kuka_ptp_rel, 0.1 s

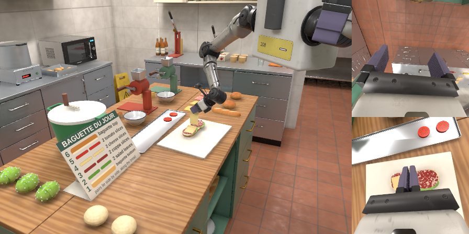R joints 16 61 -86 120 -18 -97 -46, 265 -385 143, 52 -59 -61, -75 -66 0, 3. L joints 13 106 8 107 -66 96 -32, 374 503 663, 13 -9 -99, -78 -63 -5, 94. Torso joints 671. Base. Camera 815 902 732, -30 -86 -41, -94 33 -1

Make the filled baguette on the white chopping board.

R: PTP_REL {A1 -0.20, A2 -0.09, A3 -0.08, A4 -0.51, A5 -0.18, A6 0.35, A7 0.29}
R: GRIP(0.1)
